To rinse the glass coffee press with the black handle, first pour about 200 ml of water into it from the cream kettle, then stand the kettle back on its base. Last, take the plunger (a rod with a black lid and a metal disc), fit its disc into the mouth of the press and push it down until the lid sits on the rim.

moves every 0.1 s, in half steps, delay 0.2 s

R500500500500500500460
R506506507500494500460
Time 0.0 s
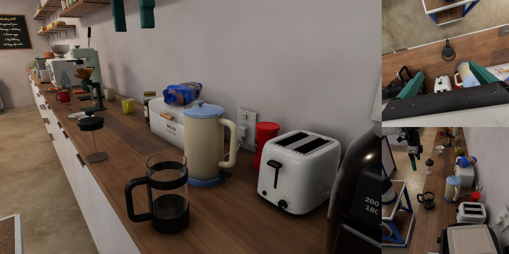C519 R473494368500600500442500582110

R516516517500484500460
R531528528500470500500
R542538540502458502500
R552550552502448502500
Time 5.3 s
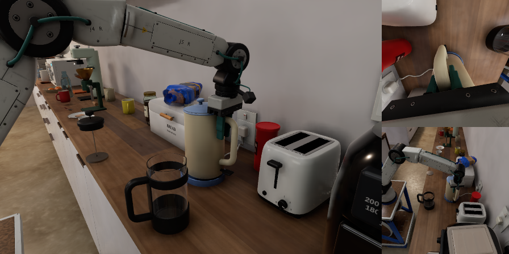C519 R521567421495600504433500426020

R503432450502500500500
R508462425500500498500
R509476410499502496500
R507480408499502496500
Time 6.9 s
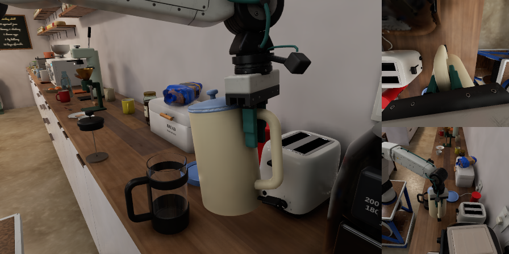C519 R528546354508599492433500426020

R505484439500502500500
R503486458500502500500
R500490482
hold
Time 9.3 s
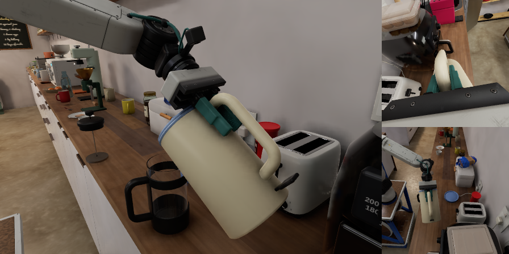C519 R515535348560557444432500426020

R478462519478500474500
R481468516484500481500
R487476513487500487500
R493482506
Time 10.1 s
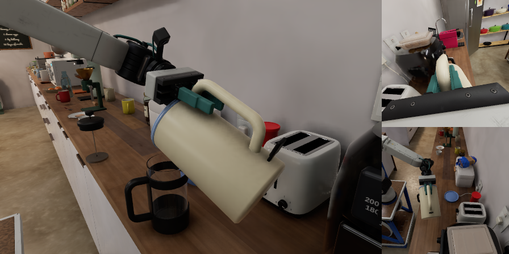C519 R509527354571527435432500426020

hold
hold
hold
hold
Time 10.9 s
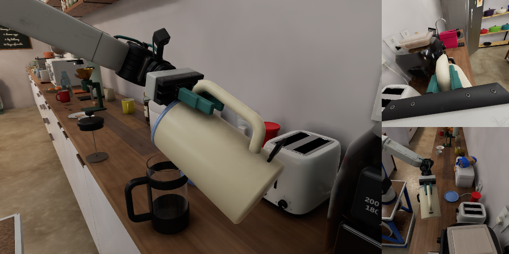C519 R509527354571527435432500426020

hold
hold
R498488500494500491500
R497484503489500488500
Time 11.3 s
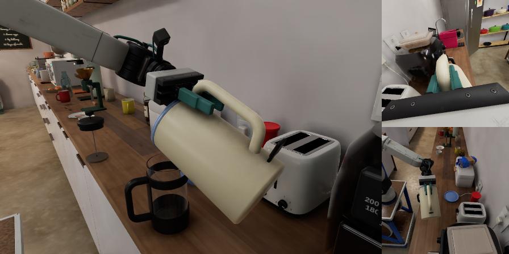C519 R509527354571527435432500426020

R491482506487500487500
R486478511486500485500
R485476514486500485500
R487482513489500488500
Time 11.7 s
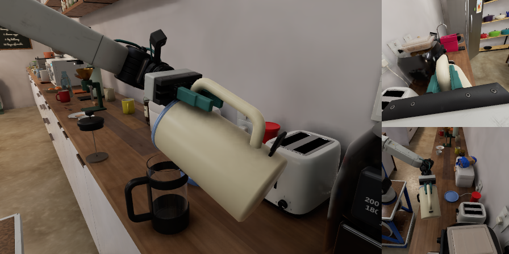C519 R509525354572520433432500427020

R486480511489500486500
R488480509489500486500
R493486504492502490500
R497492503492502493500
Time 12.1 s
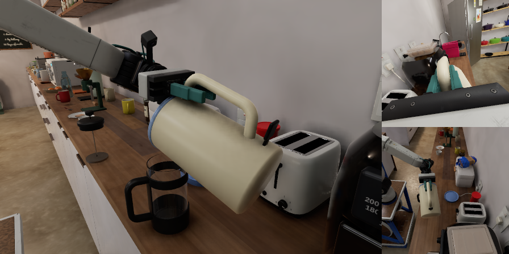C519 R506522357574510433433500426020

R497492503494500493500
hold
hold
hold
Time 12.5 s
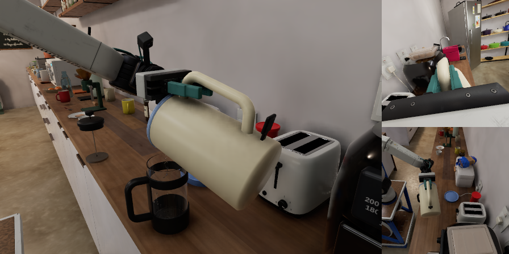C519 R505521358573505432432500427020

R500494498495500495500
hold
hold
hold
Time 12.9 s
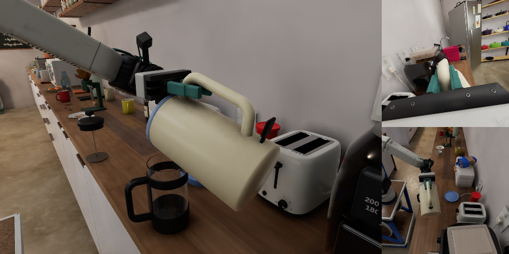C519 R504521358573505432432500426020

hold
hold
hold
hold
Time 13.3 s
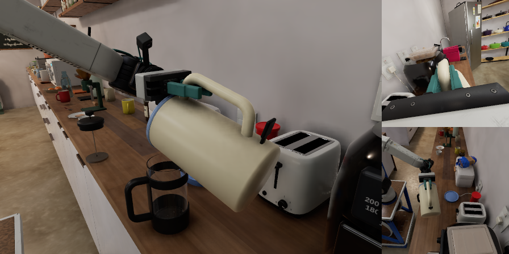C519 R505521358573504432432500426020

hold
hold
hold
hold
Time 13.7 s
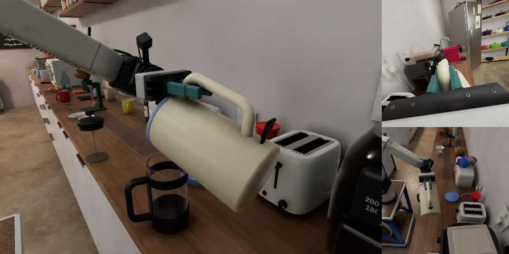C519 R505521358573504432432500426020

hold
hold
hold
hold
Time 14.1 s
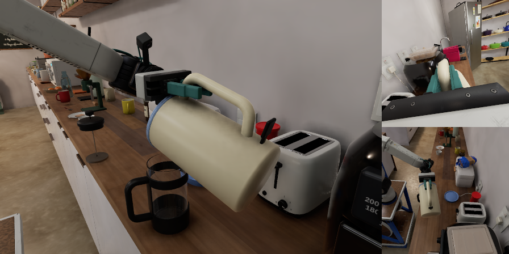C519 R505521358574504432432500426020

hold
hold
hold
hold
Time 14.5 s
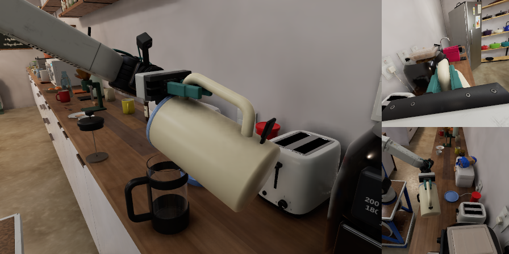C519 R505521358573504432432500426020

hold
hold
hold
R510500490495500495500
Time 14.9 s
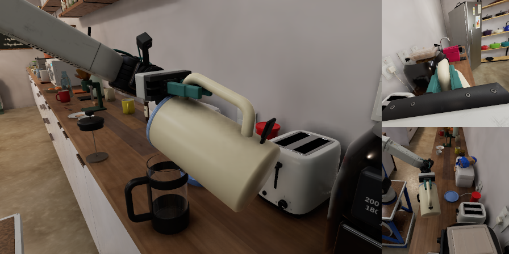C519 R505521358573504432432500426020

R518506482494500493500
R512502489494500493500
R500492500492500493500
R495488505492500493500
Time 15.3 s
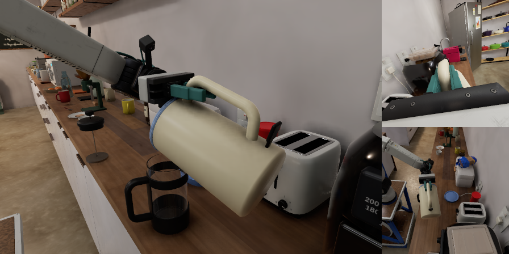C519 R507522356573503432432500427020

R495490503494500493500
R493490504494500491500
R495490503
R495490503492500493500
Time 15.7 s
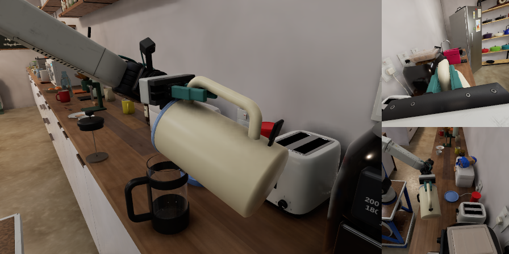C519 R506522357574500432432500426020

R495488503492500492500
R495488503
R495490503494500493500
R495490503494500491500
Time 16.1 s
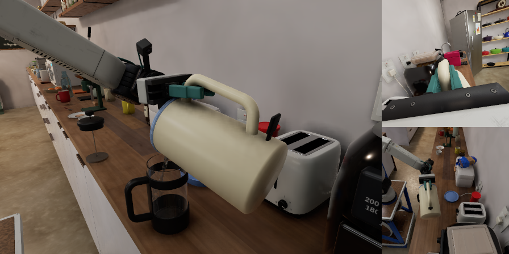C519 R505521357574496432432500426020

R497492505
R497490503495500495500
hold
hold
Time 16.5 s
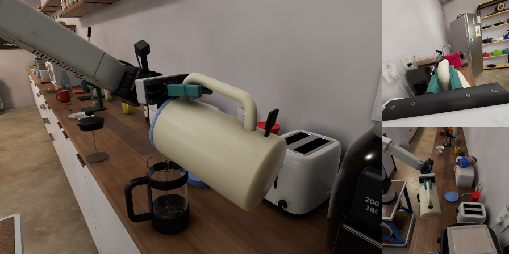C519 R504520358573493432432500426020

hold
hold
hold
R498492498
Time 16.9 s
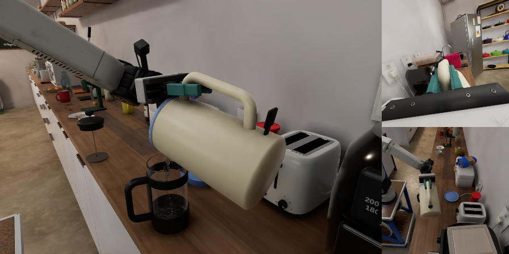C519 R504520358573492433432500426020

hold
hold
hold
R500492500
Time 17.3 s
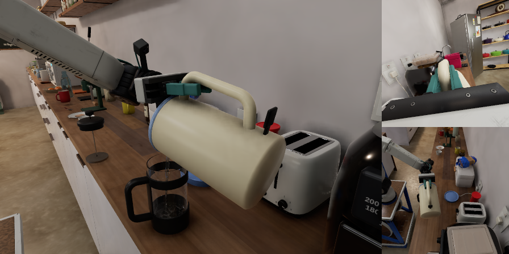C519 R504519358573492433432500426020

hold
hold
hold
hold
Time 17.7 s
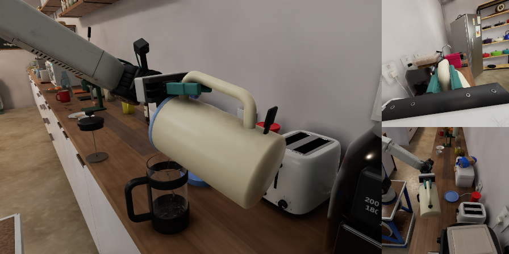C519 R504519358573492433432500426020

hold
hold
hold
hold
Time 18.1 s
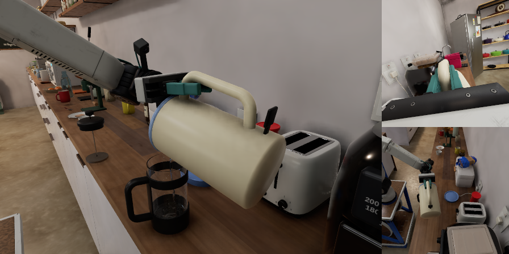C519 R504519358573492433432500426020

hold
hold
hold
hold
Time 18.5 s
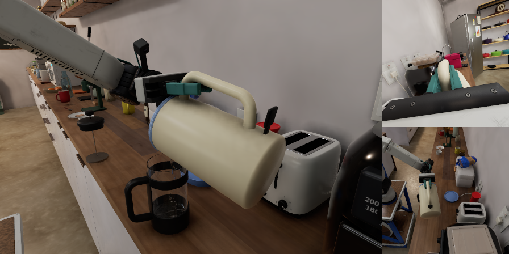C519 R504519358573492433432500426020

hold
hold
hold
hold
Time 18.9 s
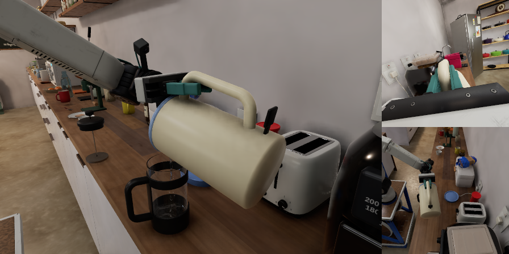C519 R504519358573492433432500426020

hold
hold
hold
hold
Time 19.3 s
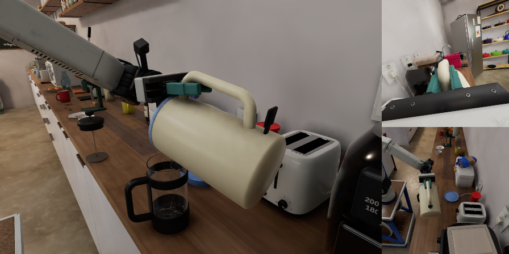C519 R504519358573492433432500426020

hold
hold
hold
hold
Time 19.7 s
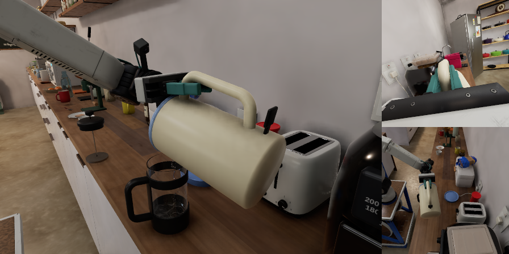C519 R504519358573492433432500426020

hold
hold
hold
hold
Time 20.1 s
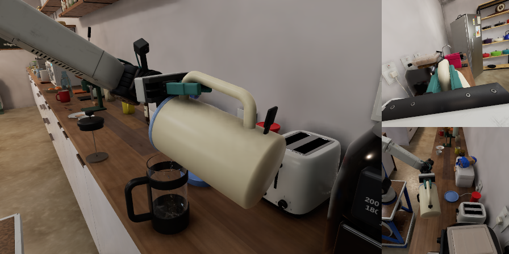C519 R504519358573492433432500426020

hold
hold
hold
hold
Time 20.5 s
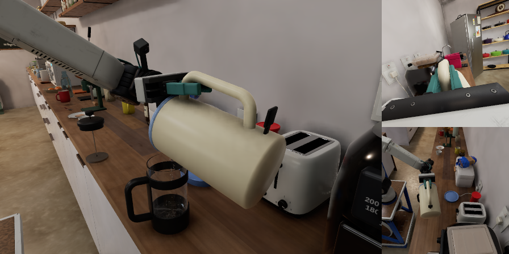C519 R504519358573492433432500426020

hold
R497492503494500493500
R493490506
R493492506494500493500
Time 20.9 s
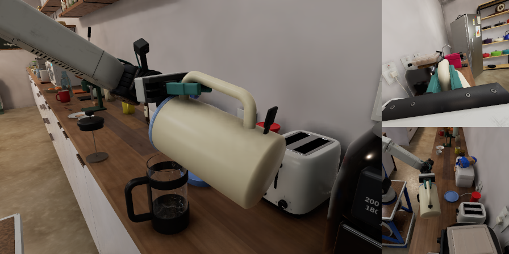C519 R504519358573492433432500426020

R495490503492500492500
R497490503
R495490503494500493500
R495490503494500493500
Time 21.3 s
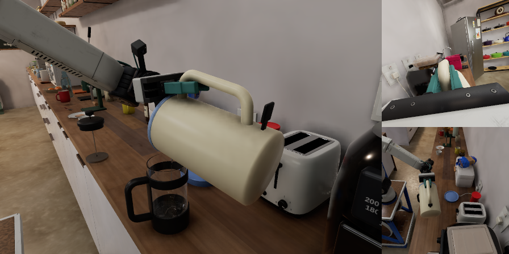C519 R503518360573488433432500426020

R495492503492500493500
R495490503494500493500
R495490505494500493500
R497492503494500493500
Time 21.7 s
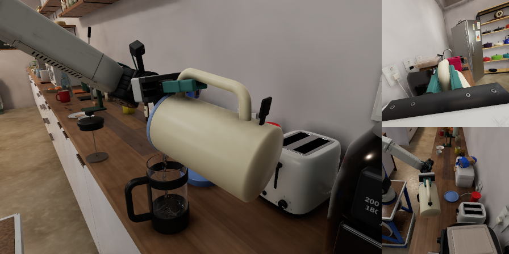C519 R502518360573486433432500426020

hold
hold
hold
hold
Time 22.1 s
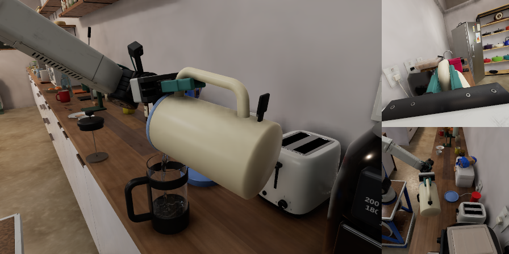C519 R501517361573484433432500426020

hold
hold
hold
hold
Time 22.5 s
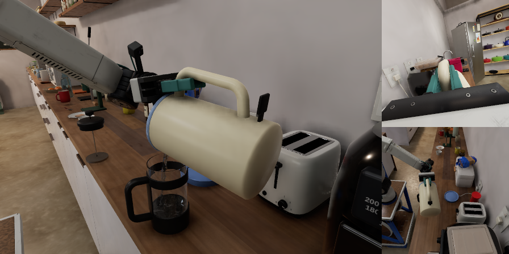C519 R501517361573484433432500426020

hold
hold
hold
hold
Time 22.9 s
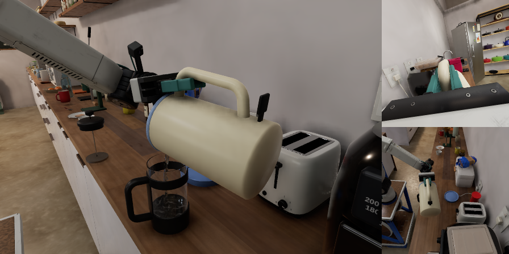C519 R501517361573484433432500426020

hold
hold
hold
hold
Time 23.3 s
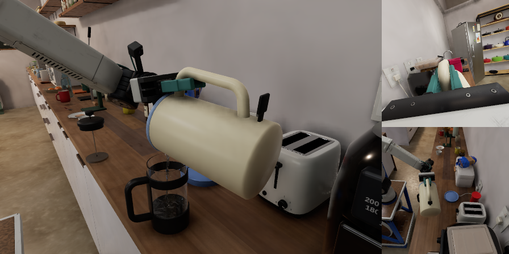C519 R501517361573484433432500426020

hold
hold
hold
hold
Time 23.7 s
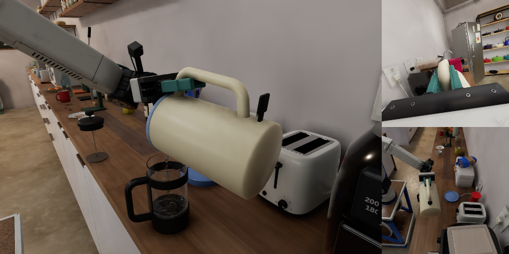C519 R501517361573484433432500426020

hold
hold
hold
hold
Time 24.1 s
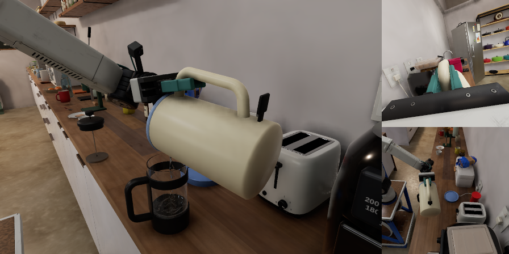C519 R501517361573484433432500426020

hold
hold
hold
hold
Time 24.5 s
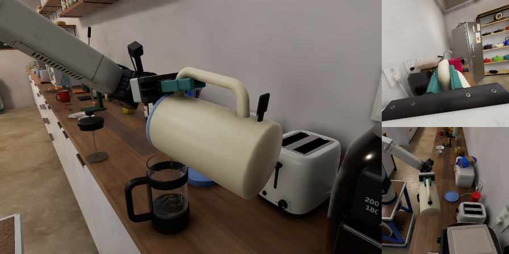C519 R501517361573484433432500426020

hold
hold
hold
hold
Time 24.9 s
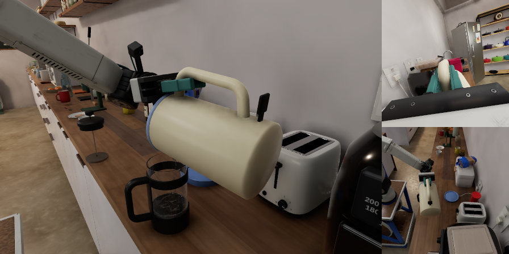C519 R501517361573484433432500426020

hold
hold
hold
hold
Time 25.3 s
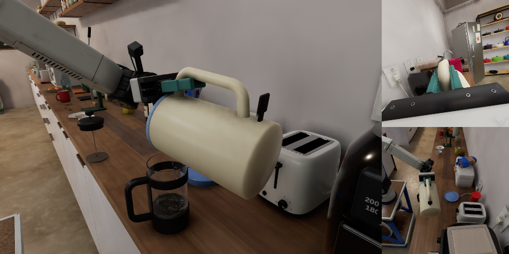C519 R501517361573484433432500426020

hold
hold
hold
hold
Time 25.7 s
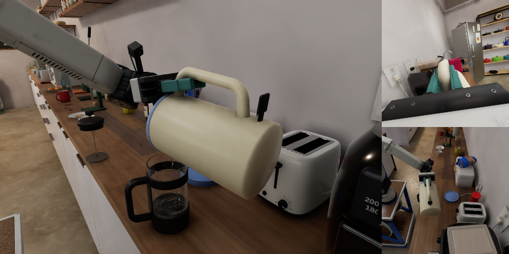C519 R501517361573484433432500426020

hold
hold
hold
R517510484508500507500
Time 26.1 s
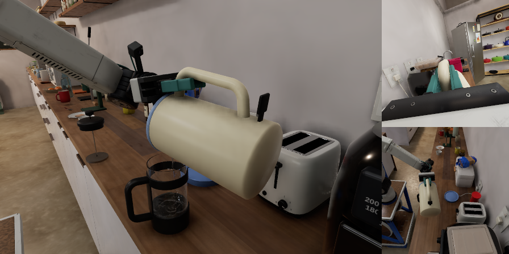C519 R501517361573484433432500426020

R534526468516500519500
R537532463519502522500
R534532466519502522500
R530534471521500522500
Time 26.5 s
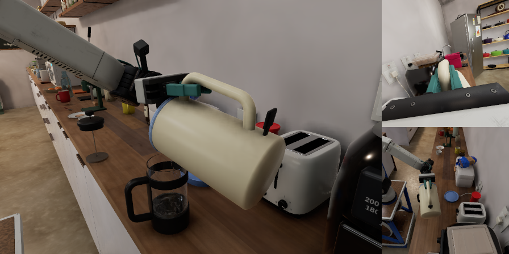C519 R505521358574496432432500426020

R527532472521500522500
R529526473521500522500
R530520471522500524500
R530512471521500522500
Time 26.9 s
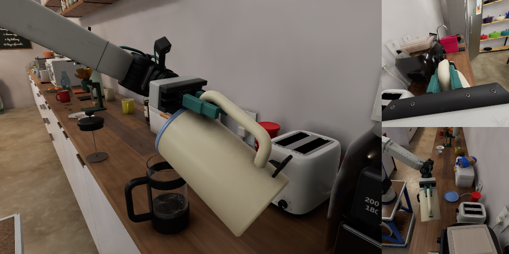C519 R512529351571523433432500427020

R529508473521500522500
R524506478521500522500
R520506481522500524500
R517508484524498523500
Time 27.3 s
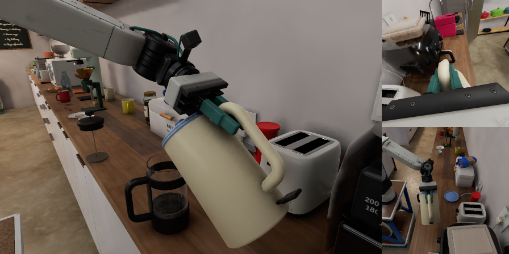C519 R519534344564549440432500427020

R517508484524500523500
R515504484524500523500
R515506484524500525500
R515506484524500525500
